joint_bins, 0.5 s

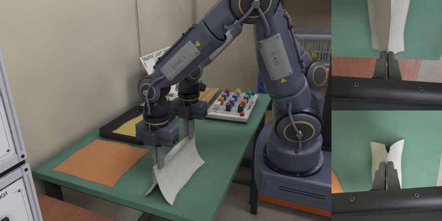R joints -50 54 -3 86 -13 56 149, 380 147 107, 0 0 -100, -100 4 0, 2. L joints 12 18 -6 111 -24 47 -94, 393 340 106, 0 0 -100, -100 5 0, 2. Torso joints 496. Base. Camera 35 970 550, 43 -83 -37, -89 -45 -4

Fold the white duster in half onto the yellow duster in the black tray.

143 107 124 114 127 156 103 6 104 128 141 97 132 165 150 7 128 128 128 128
